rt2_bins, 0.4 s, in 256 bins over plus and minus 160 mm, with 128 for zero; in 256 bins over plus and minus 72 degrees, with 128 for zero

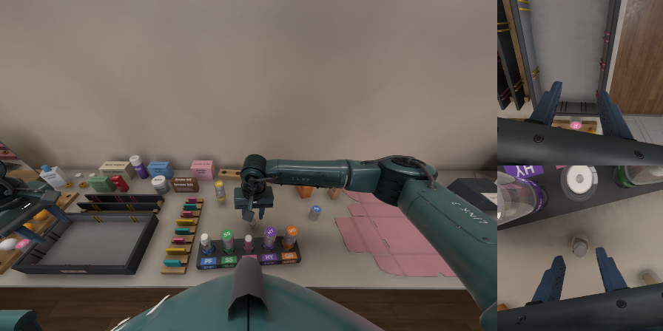R 417 -15 918, 0 0 -100, -5 100 0, 42. L 328 510 1003, 1 9 -100, -98 20 1, 48. Base. Head 0 41. Camera 113 0 1407, 75 0 -66, 0 -100 0

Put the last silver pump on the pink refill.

0 128 128 128 128 128 128 158 127 206 126 124 129 128 144 128 128 128 128 128
